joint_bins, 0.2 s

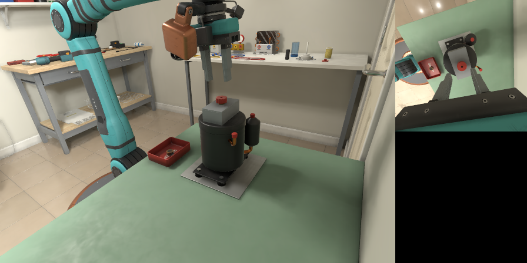R joints 21 -16 103 0 87 94, 485 -161 273, 9 -3 -100, 90 -42 10, 44. Camera 572 -703 407, -24 86 -46, 97 23 -7

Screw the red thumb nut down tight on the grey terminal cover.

127 119 131 127 120 72 102
